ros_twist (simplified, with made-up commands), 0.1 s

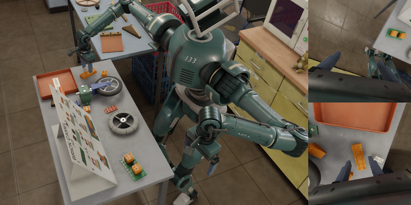R 321 -536 52, 0 -1 -100, 18 -98 1, 51. L 321 372 278, 0 0 -100, 0 -100 0, 110. Base. Camera 811 729 1129, -43 -55 -71, -82 57 5

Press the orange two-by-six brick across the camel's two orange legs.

right_twist: {linear: {x: 0.004, y: 0.001, z: -0.070}, angular: {x: 0.00, y: 0.00, z: 0.00}}
right_gripper: {position: 0.051}
left_twist: {linear: {x: 0.000, y: 0.000, z: 0.000}, angular: {x: 0.00, y: 0.00, z: 0.00}}
left_gripper: {position: 0.110}
cmd_vel: {linear: {x: 0.000, y: 0.000}, angular: {z: 0.00}}
